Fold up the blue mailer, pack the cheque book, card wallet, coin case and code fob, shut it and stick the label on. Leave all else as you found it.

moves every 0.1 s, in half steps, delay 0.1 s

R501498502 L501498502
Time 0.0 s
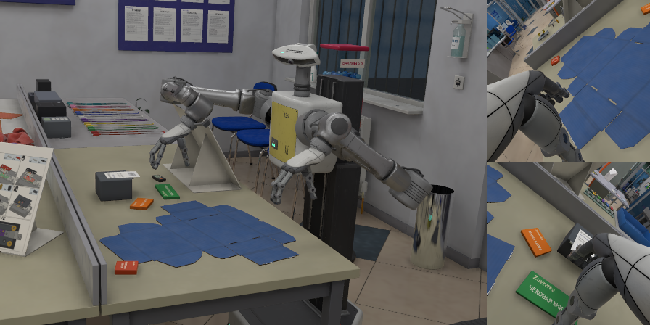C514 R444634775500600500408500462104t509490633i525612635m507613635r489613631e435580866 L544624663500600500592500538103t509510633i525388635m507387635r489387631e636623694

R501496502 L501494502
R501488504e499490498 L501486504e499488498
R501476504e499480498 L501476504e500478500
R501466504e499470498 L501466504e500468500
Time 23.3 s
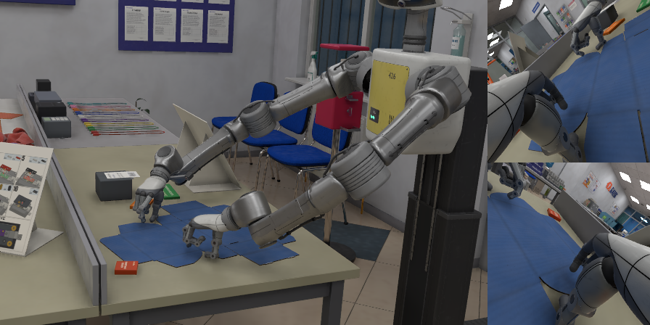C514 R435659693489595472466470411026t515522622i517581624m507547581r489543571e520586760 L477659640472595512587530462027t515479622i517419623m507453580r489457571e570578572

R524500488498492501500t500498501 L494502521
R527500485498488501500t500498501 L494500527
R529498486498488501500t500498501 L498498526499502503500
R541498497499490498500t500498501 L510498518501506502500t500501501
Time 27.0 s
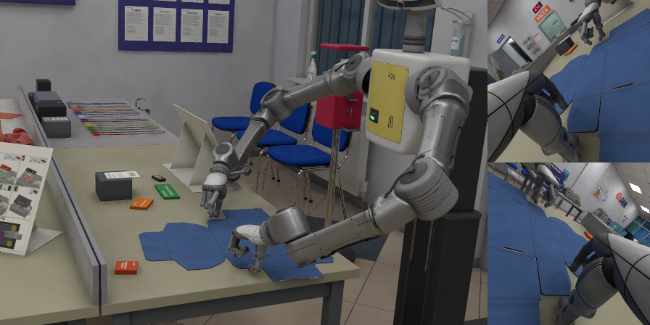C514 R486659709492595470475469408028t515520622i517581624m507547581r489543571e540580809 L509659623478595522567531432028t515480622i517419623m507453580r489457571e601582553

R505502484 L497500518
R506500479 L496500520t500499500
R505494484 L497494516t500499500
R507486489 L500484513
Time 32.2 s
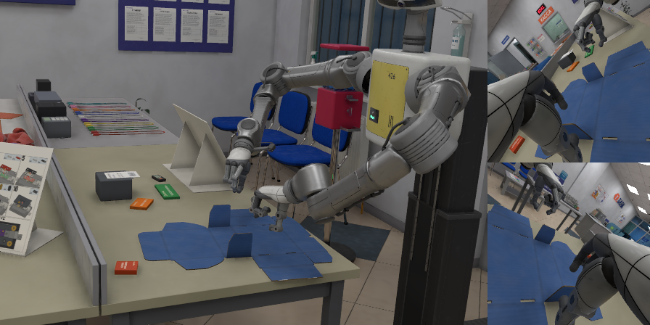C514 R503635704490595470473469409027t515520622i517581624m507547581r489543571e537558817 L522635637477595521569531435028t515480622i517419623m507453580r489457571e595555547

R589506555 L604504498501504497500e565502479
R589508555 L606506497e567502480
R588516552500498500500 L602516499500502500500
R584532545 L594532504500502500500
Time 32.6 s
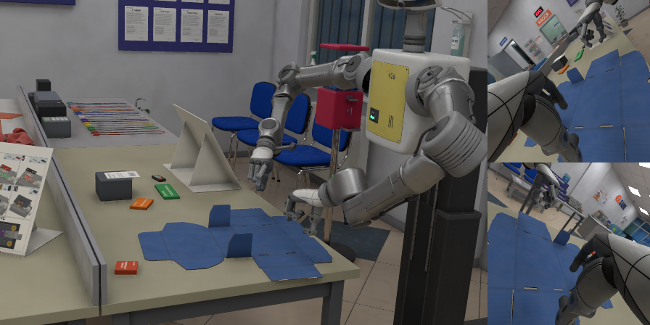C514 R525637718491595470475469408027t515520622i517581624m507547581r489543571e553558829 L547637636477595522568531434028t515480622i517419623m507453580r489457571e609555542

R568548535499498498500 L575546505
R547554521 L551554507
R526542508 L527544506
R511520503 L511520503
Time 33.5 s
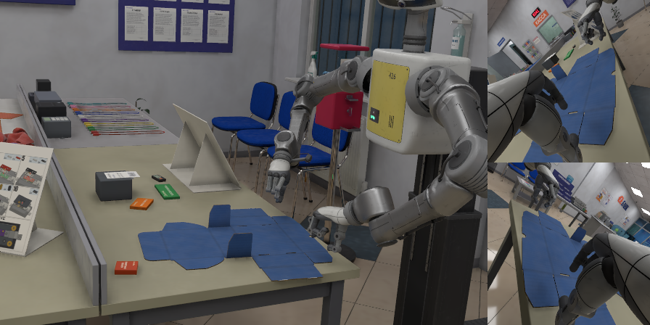C514 R538648724492595470476469408027t515520622i517581624m507547581r489543571e571569835 L562648637478595522567531433028t515480622i517419623m507453580r489457571e622565542

R500520500 L501520502e493514504
R500524500 L499526503
R502528499 L499528503
R502528499 L501528502
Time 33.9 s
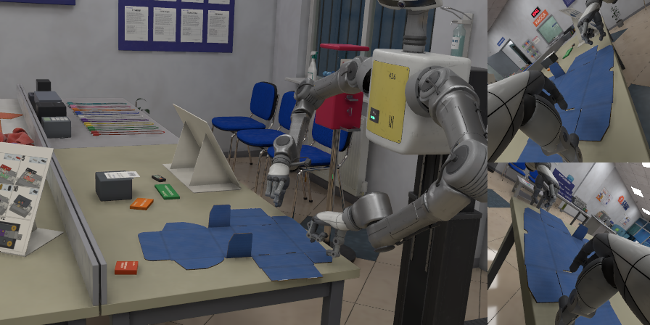C514 R538652724492595470476469408027t515520622i517581624m507547581r489543571e572573834 L562652637478595522567531433028t515480622i517419623m507453580r489457571e622569543

R500528500 L501526502
R500526500 L501526502
R504514492 L499516509
R506504486 L497504516
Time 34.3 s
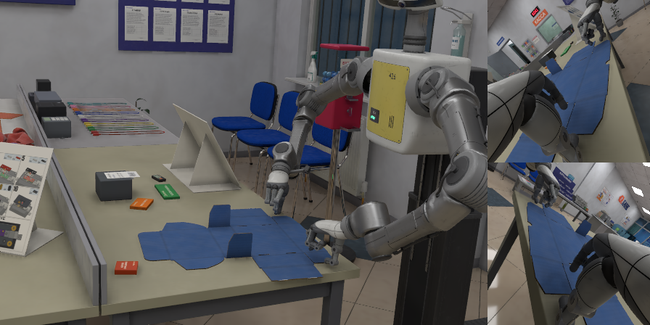C514 R538658724492595470476469408027t515520622i517581624m507547581r489543571e574579833 L561658638478595522567531433028t515480622i517419623m507453580r489457571e623575544

R507500481 L496500520
R505498482 L496498520
R506490486 L499488515
R506480492 L501480510t501495500
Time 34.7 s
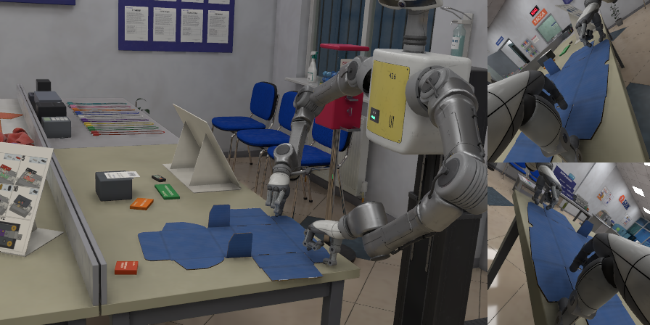C514 R538659721492595470476469408032t514516622i517581624m507547581r489543571e571579831 L560659641478595521567531433032t514484622i517419623m507453580r489457571e619575545

R506472492t501507500 L501472508t501492500
R507470489t502509500 L501470510t502490499e480478496
R506470487t502511500 L500470513t502488499
R506472486t502513499 L497474516t502487499
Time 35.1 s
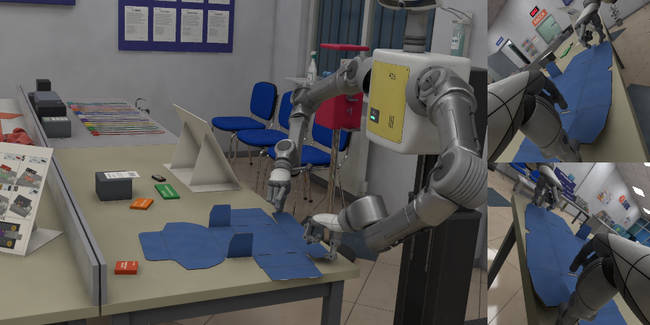C514 R539655720492595470476469408035t513513623i517581624m507547581r489543571e568575832 L560655642478595521567531433035t513487623i517419623m507453580r489457571e615572545

R507474483t503515498 L497474518t503485498
R507474481t503516498 L497474518t503484498
R508478479t503518497e472488490 L497478522t503483498
R506482479t503518498 L496482520t503483498
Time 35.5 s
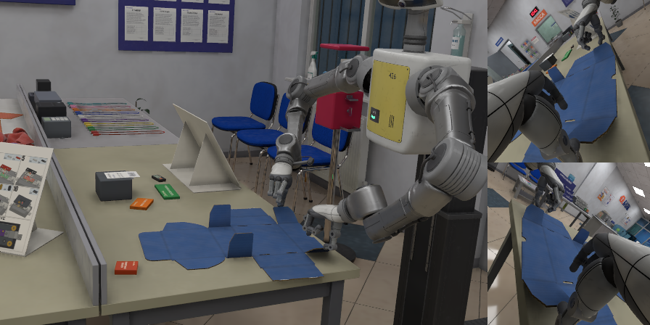C514 R540649718492595471476470408034t514514623i517581624m507547581r489543571e563570831 L559648645478595521567530433033t514485622i517419623m507453580r489457571e611568544

R497486499t503517498 L497486499t503484499
R490492522t502514499 L502494472
R488514535t500502500 L509516462t500499501
R493538536t499492502 L514538464t499509502e551520496
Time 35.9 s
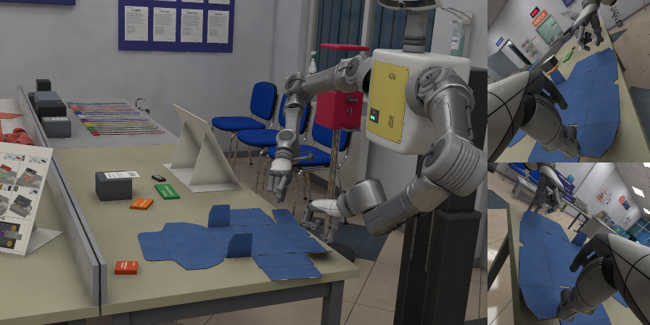C514 R539646718493595470476469408017t517531620i517581624m507547581r489543571e562567832 L559646643478595521567531433017t517469620i517419623m507453580r489457571e613565543

R498556526t498489502 L510556474t498511502e542538506
R498560513 L504560486
R500540500 L500540500
R503516489 L497516511
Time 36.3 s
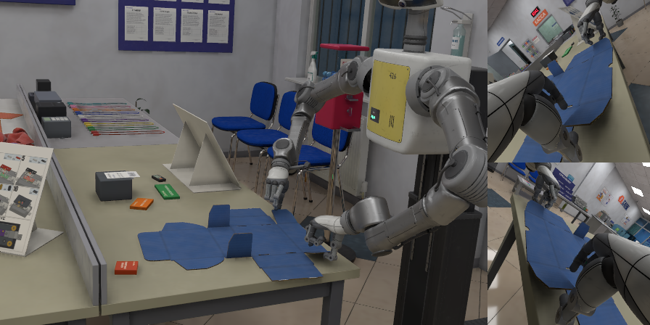C514 R537656724493595469476469408026t515522622i517581624m507547581r489543571e573577833 L561656638478595522567531433026t515478622i517419623m507453580r489457571e622573544

R506502479t500499500 L497502522
R510494474 L495494529
R510480474 L494478527
R508466474 L495466525
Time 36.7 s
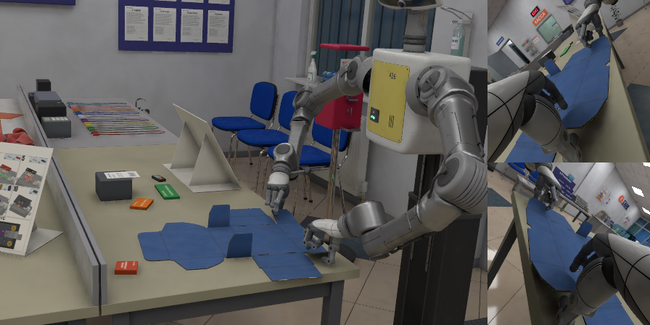C514 R538658720492595470476469408027t515520622i517581624m507547581r489543571e570579831 L559658642478595522568531433027t515479622i517419623m507453580r489457571e618575546

R508462474 L494462527
R509464470 L493464532e449482506
R512468465500502500500 L493470536
R512474460500504500500 L490474541500496500500
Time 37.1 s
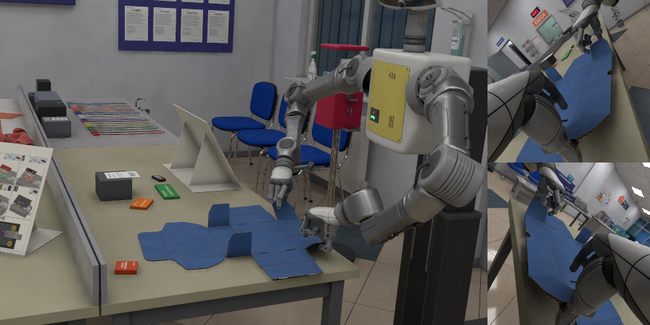C514 R540651714492595470475469408028t515520622i517581624m507547581r489543571e561574829 L558651648478595522567531433028t515480623i517419623m507453580r489457571e609572546

R513482454498510501500 L487482546501488502500
R513490448496518501500e472536465 L486490549503480503500t500499499e458542532
R513498448495526504500t500502500e488558462 L485498551504474505500
R513506448493532504500e506578460 L484506549504470507500
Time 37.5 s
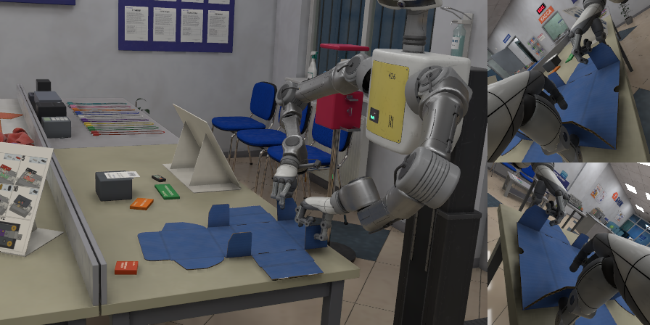C514 R542647704489595469468468411030t514518622i517581624m507547581r489543571e553576823 L555647657475595521573532439030t514482623i517419623m507453580r489457571e599576551

R512520452493532504500t501505500 L486520547504468507500t501495499
R512530458495530504500t501504500 L486530542502470508500
R510540465497524503500 L490540535501476504500
R507544475498516501500 L493542523501482502500t500498500e503556543
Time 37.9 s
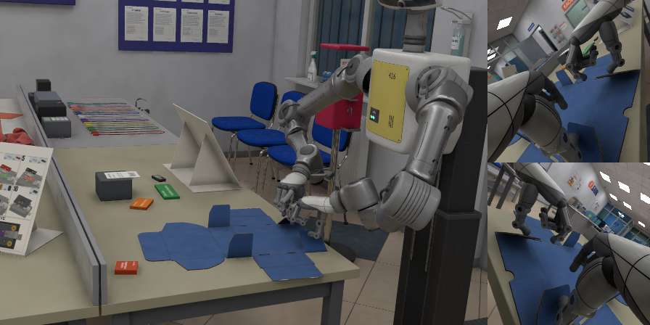C514 R543651694480593469450463422027t515521622i517581624m507547581r489543571e556594814 L551651667467593517582537457027t515479621i517419623m507453580r489457571e596593562

R504528486500508500500 L497528511e502530525
R502504499t500499500 L501504502t500500501e499504504
R498478513500490500500 L506478487500510500500e496470476
R495454531502478499500t499497501 L512454471499522498500e494432449
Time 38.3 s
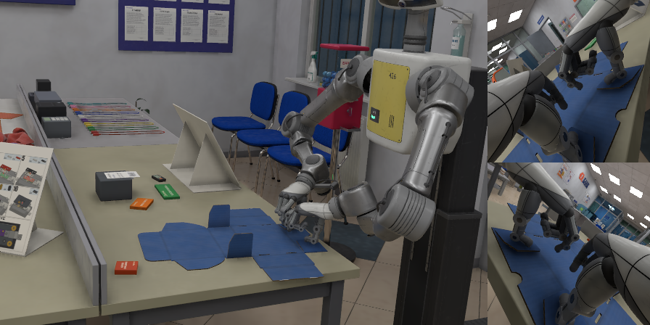C514 R544656691478593470444463426024t515524622i517581624m507547581r489543571e559601810 L550656670466593515585537464025t515477621i517419623m507453580r489457571e596600568

R494450546506470498500 L518450457496530495500t500501501e498406434
R492464553507468496500t500498500 L520462450496534493500t500502500e504396434
R490482554507470496500 L521480447496530493500e518410444
R490488554505476496500 L519488448498522494500e527426453
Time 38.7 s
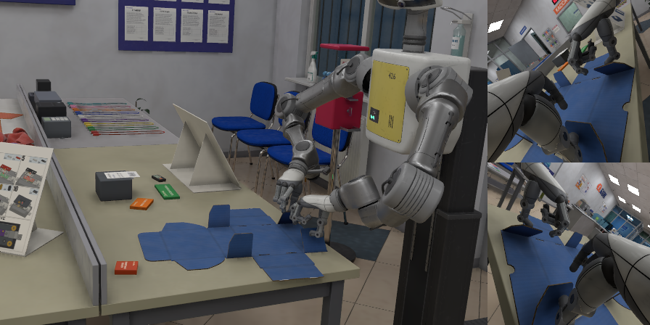C514 R543648699485594470460467415027t515521623i517581624m507547581r489543571e553583819 L553648662472594519577533446027t515479622i517419623m507453580r489457571e596583556

R489462545506480494500 L515462455497518490500e511412461
R490432533511482488500 L507432464497518484500e488386468
R483420520513480481500 L496420474499520477500
R481426512513480475500 L491426478502522472500
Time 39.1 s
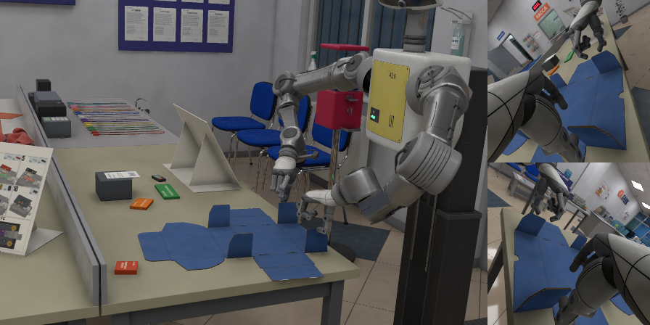C514 R541640709495596474473473408028t515520622i517581624m507547581r489543571e548562825 L556640652482596520570527434028t515480622i517419623m507453580r489457571e598563547

R483436507514482477500 L490436482502518472500
R487450506511486482500 L494450487501514479500
R494470506 L498470494
L502488499499502496500
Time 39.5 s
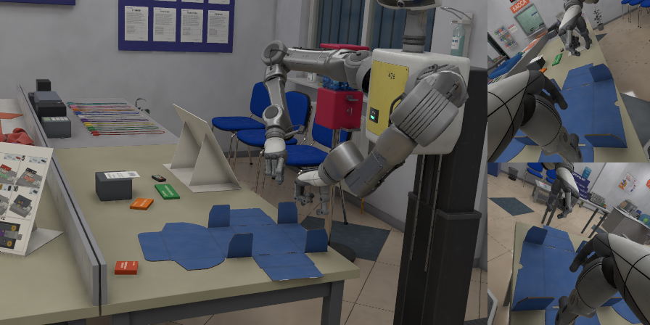C514 R538627711513598482482485403028t515520622i517581624m507547581r489543571e537536818 L555627649503598522565515425028t515480622i517419623m507453580r489457571e593539546

R504498501501500497500
L501498502500500500500
hold
hold
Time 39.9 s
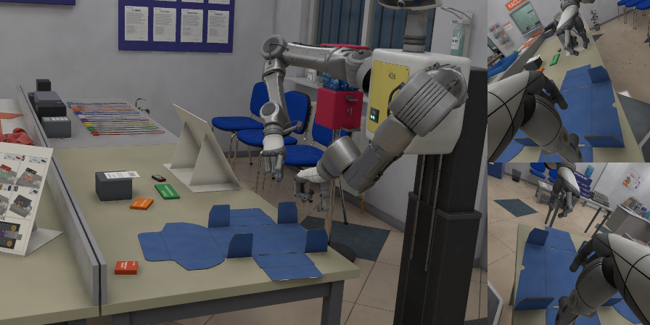C514 R538625712515597483482486403028t515520622i517581624m507547581r489543571e536533817 L555625649505598522564514425028t515480622i517419623m507453580r489457571e592536547

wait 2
R503500501
hold
R502500499
hold
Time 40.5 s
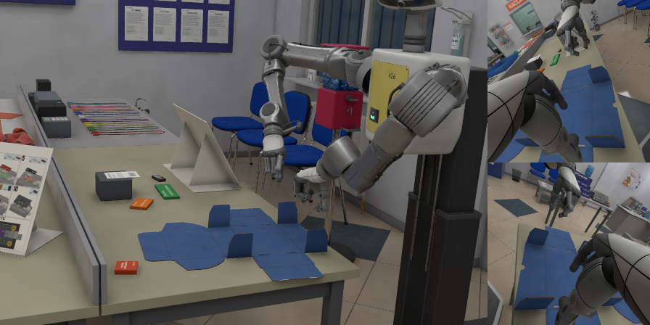C514 R537626712515597484482486403028t515520622i517581624m507547581r489543571e536533817 L555625648505598522564514425028t515480622i517419623m507453580r489457571e592536547

hold
Rt500500501i499501502
Rt499495506i499508507
Rt496484511i498519511
Rt495475510i500526508
Rt496477505i501522503
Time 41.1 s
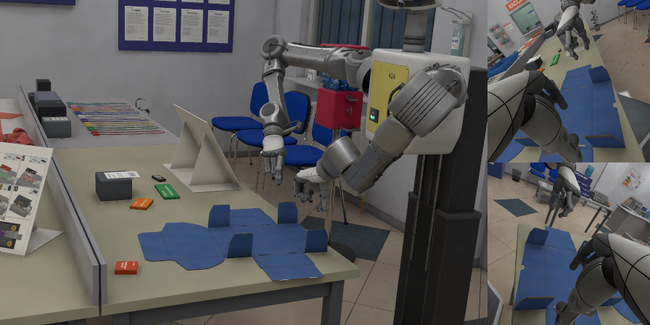C514 R538626712515597484482486403038t513514628i515591631m507547581r489543571e536533817 L555625648505598522564514425028t515480622i517419623m507453580r489457571e592537547

hold
Rt499493499
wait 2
Lt500500501i500499502
Lt499505506i499492507
Lt497516511i499481511
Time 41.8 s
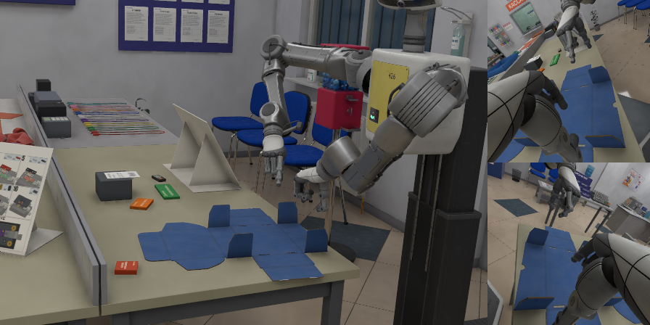C514 R538626712515597484482486403073t509490633i516613634m507547581r489543571e536533817 L555625648505598522564514425028t515480622i517419623m507453580r489457571e592537547

Lt495525510i500474509
Lt496523505i501478503
hold
hold
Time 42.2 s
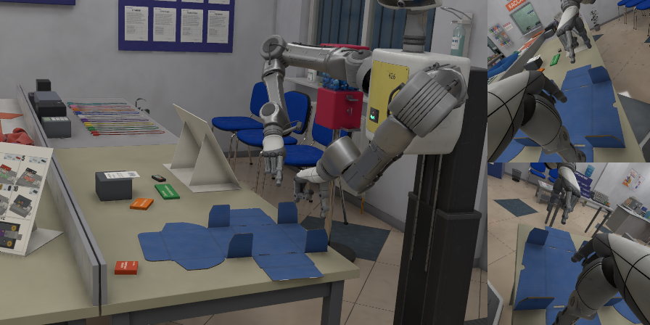C514 R538626712515597484482486403074t509490633i516613634m507547581r489543571e536533817 L555625648505598522564514425065t510503634i516390635m507453580r489457571e592537547

Lt499503499
hold
R506504500503496501500t501505501i500496501 L490500507499502498500
R515512500505488503500t501507501i500495502 L469502522499504496500t500501500
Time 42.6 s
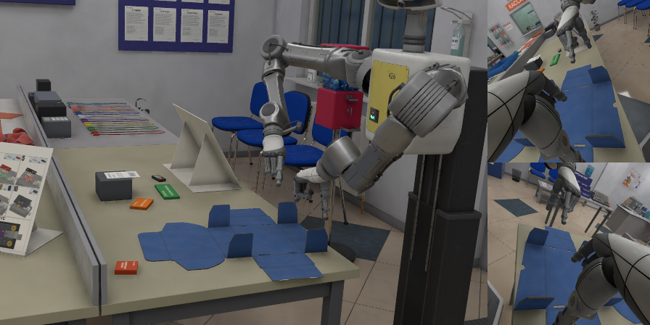C514 R538626712515597484482486403074t509490633i516613634m507547581r489543571e536533817 L555625648505598522564514425071t509509633i516391635m507453580r489457571e592537547

R521520500509482501500i500495501 L447504538496508493500
R527528500511476503500t501504500i500494501 L431506552495510491500
R531536498514474504500t501503500i500495500 L420506557493512490500
R534542500514474504500t501503500i500496500 L418504560493512490500
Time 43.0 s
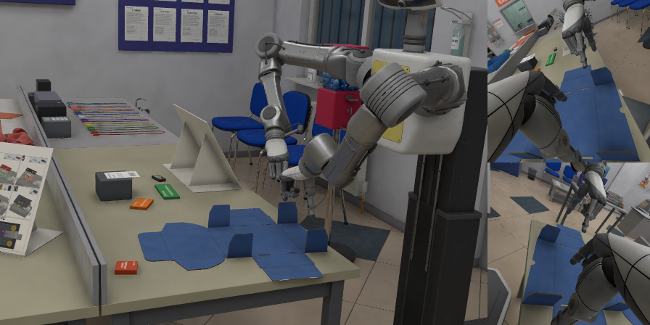C514 R542630712515598491495492400063t510497634i516606636m507547581r489543571e530531811 L544627656511598519561509421072t509510633i516391635m507453580r489457571e575533556

R529542499511480503500t501503500i500497500 L418506558494512489500
R521538500506490500500t501503500i500496500 L417512554496514487500
R513532500502496499500t501503500 L419520541499516484500
R508524499t501503500i500497500 L422530525504518480500e441518590
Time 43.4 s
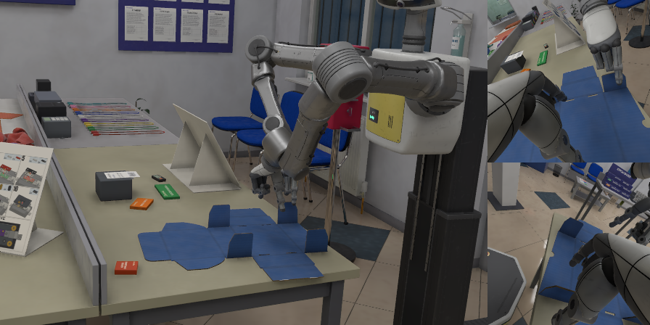C514 R547640712514599501509500400056t511501634i517601636m507547581r489543571e522534801 L526629668522597513552499415072t509510633i516391635m507453580r489457571e554525579

R506522500t501503500i500497500 L428540506508520479500e452546579
R506522498t501503500i500497500 L440546490511520475500e461562569
R505522496t501504500i500497500 L447552486514518477500
R506522498i500497500 L456566487512516477500e484626554
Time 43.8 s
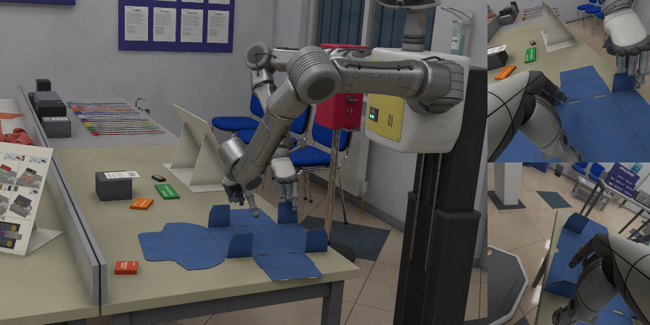C514 R548645712514599501510500400050t511505634i517597636m507547581r489543571e522540800 L511637671541590513539496408072t509510633i517391635m507453580r489457571e543532597

R504516501t501504500i500497500 L472574490508510480500e496646541
Rt501504500i500497500 L489574491506504486500e510636530
R504498499i500497500 L498558494504500492500e514600525
Rt501503500i500496500 L503538497e510564518
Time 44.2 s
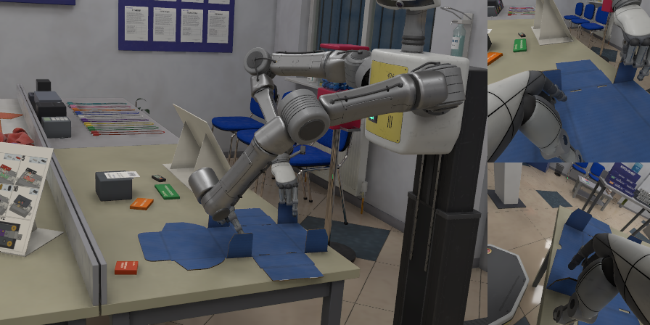C514 R548649712514599501510500400045t512509634i517593636m507547580r489543571e522543801 L504650669555582515530497405072t509510633i517391635m507453580r489457571e542558606

Rt501503500 L502520499e507538510
Ri499496500 L502514499498500501500e507530510
Rt500503500i499496500 L503510497
Ri500496500
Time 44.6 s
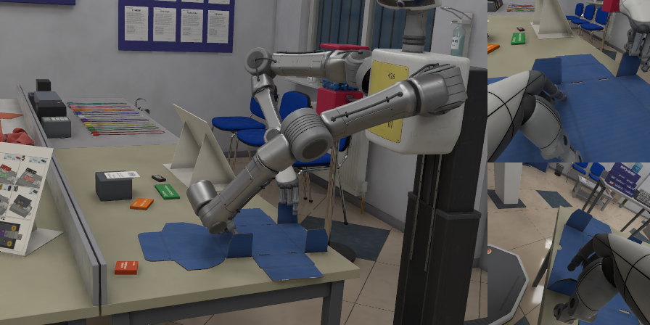C514 R549649712514599501510500400039t512513634i517589636m507547581r489543571e522543801 L504658669557581515530497405073t509511633i517391635m507453580r489457571e544567608

Rt500502500i500495500 L503508497i499496499
Rt500502500i500494500 Li499495498
Ri500494500 Lt500499500
Rt500502500i500494500 Lt500499500i498496498
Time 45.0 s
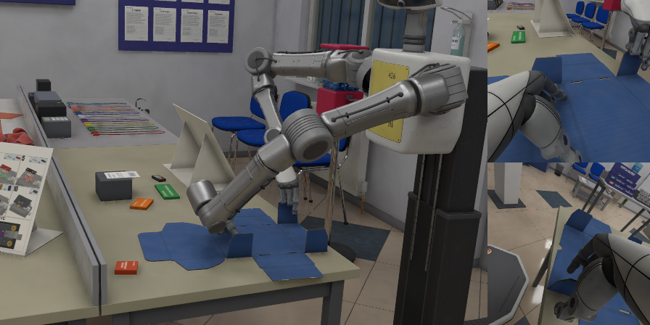C514 R549649712514599501510500400034t513515634i516583636m507547581r489543571e522543800 L504658669557581515531496405073t509511633i518390635m507453580r489457571e544568608

Rt500503500i500493500
Rt501503500i500493500 Lt500498501i497497499
Rt501504500i500493499
Rt501504500i500493499 Lt500497501
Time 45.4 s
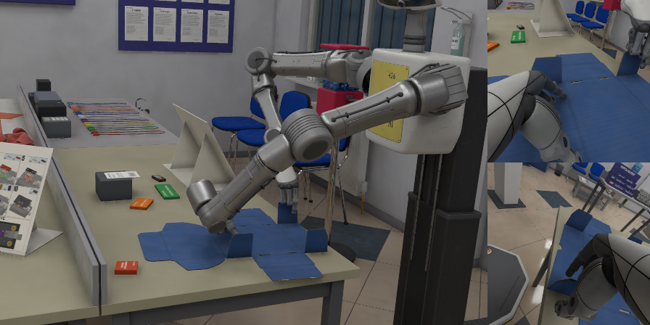C514 R549649712514599501510500400027t513518634i516575636m507547580r489543571e522543800 L504658669557581515531496405075t509511632i517386634m507453580r489457571e544568608

Rt501504500i500494500 Li498500500
Rt501505500 Li498501500
Rt501505500i500496500
Rt501505500i501494500 Li498502500
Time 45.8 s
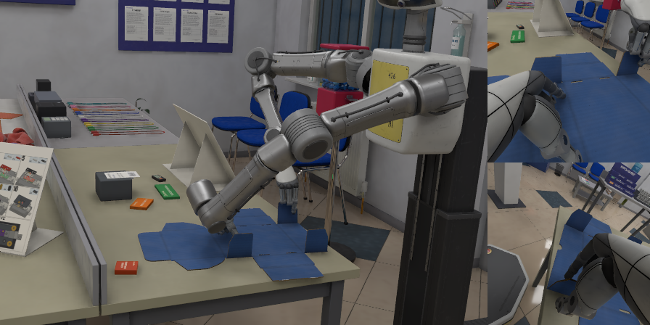C514 R549649712514599501510500400019t514523634i516568636m507547580r489543571e522543800 L504658669557581515530496405075t509511633i517385633m507453580r489457571e543568609

Rt501505500i501494500
Rt501504500i501495500 Lt501496501i498503501
Rt501504500i501494500
Rt500504500i500494500 Li498504501
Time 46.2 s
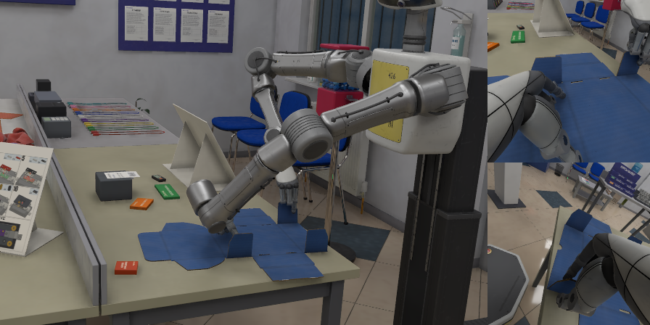C514 R549649712514599501510500400011t515528634i517563636m507547580r489543571e522543800 L504658669557581515531496405076t509511633i517385633m507453580r489457571e544568608

Rt501505500i500494500
Rt501505500 Lt501495501i498505501
Rt501505500
Rt501504500 Li498507502
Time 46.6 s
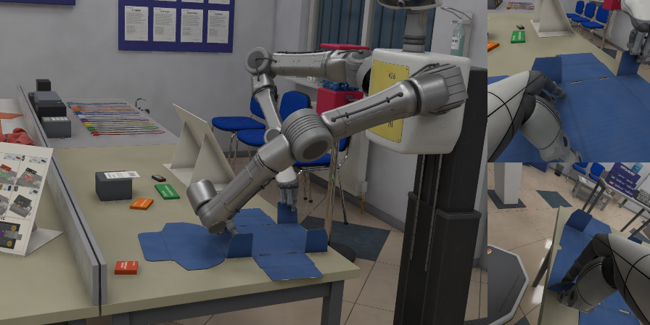C514 R549649712514599501510500400001t516534634i518556636m507547580r489543571e522543800 L504658669557581515531496405076t509511632i517385633m507453580r489457571e544568608

Rt501504500 Lt501494501i498508502
Rt500502500i501496499 Li498510502
Rt501508498i502489496m500500498r500500498 Li498511502
Rt501514495i503483493m500500496r500500497 Li498512503
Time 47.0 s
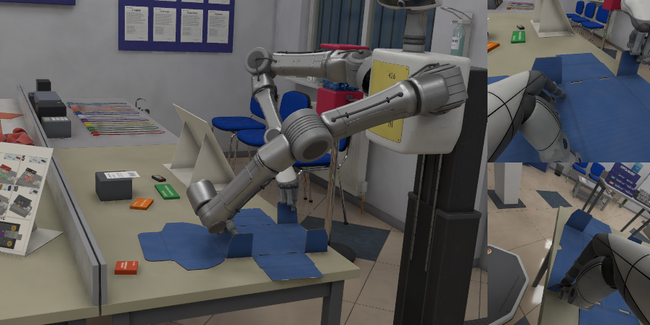C514 R549649712514599501510500400000t516537634i518554635m507547580r489543571e522543800 L504658669557581515531496405076t509512632i517386633m507453580r489457571e544568608

Rt502517494i503483493r500500497 Li498513503
R499500498t502519494i503484493m500500497r500500497 Li498514503
Rt502519494m500500497r500500497
Rt502519494m500500497r500500497
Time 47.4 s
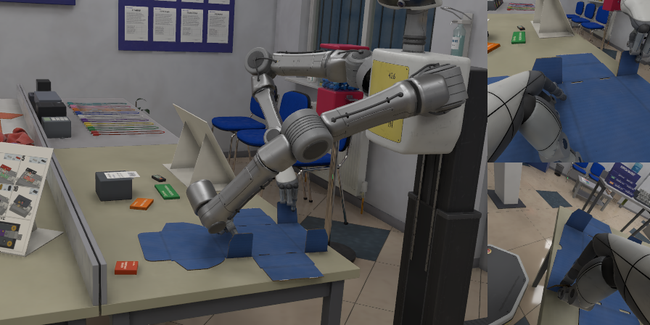C514 R549649712514599501510500400000t516536634i519550634m507547577r489543568e522543800 L504658669557581515531497405072t509510632i517390635m507453580r489457571e544568608

Rt502519494m500500497r500500497
Rt502519494m500500497r500501497
Rt502519494i503486494m500500497r500501497
Rt502519494m500500497r500501497 Li498511502
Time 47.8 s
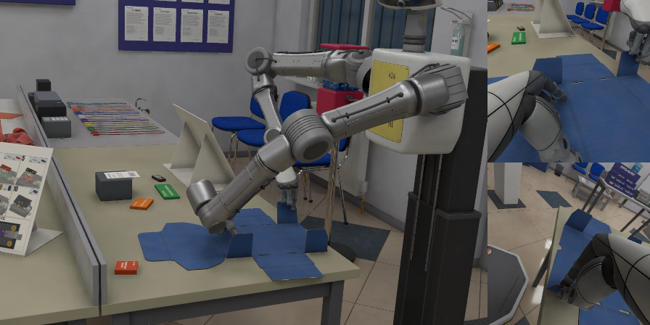C514 R549649712514599501510500400000t516537634i519550634m507547573r489544564e522543800 L504658669557581516531497405071t509510632i517392635m507453580r489457571e544568608

Rt502519494m500500497r500501498
Rt502519494m500501497r500501498
R497496497t502519494r500501499
R486488494501500491500t502519494r500502499 L505512496
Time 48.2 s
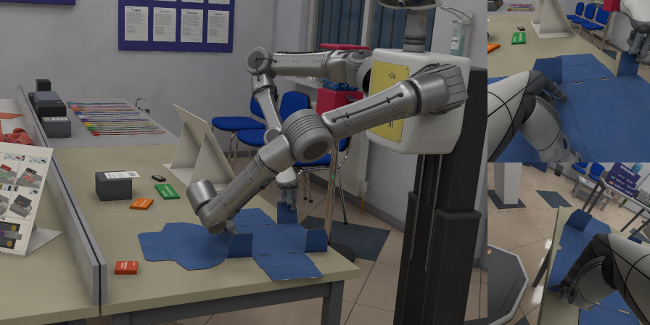C514 R549649712514599501510500400000t516537634i519550634m507547569r489545561e522543800 L504658669557581516531497405071t509510632i517392635m507453580r489457571e544568608

R472478492503500482500t502519494
R456472487503500476500t503519494
R446470484503500472500t503519494
R441470481504500467500t503519493
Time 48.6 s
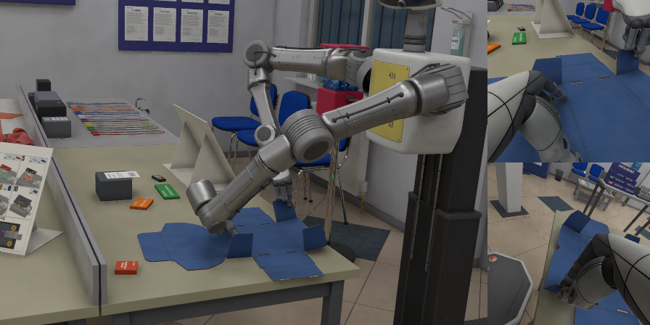C514 R544645711526597502510499400000t516537634i519550634m507548568r489547560e519536795 L503658669556581516531497405071t509510632i516392635m507453580r489457571e544568608

R438470482505500469500t503519493
R439468482504500473500e480478443
R442468483503500476500e488496468
R445468484501500479500e490508476 Li500510502
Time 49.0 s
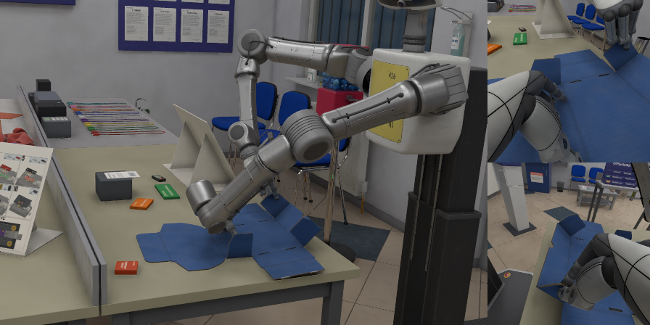C514 R534639708545589504509500400000t516537634i519550634m507548568r489547560e513527782 L503658669556581516531498405071t509510632i515393635m507453580r489457571e544568608

R445470484502500480500e491512478 L508512499497502499500
R445472484501500483500e492522482 L508512499497502497500
R442476483501498485500e493532483 L508510499494502496500e501518516
R442480483502498487500e493540483 L509506501489502493500e502516518
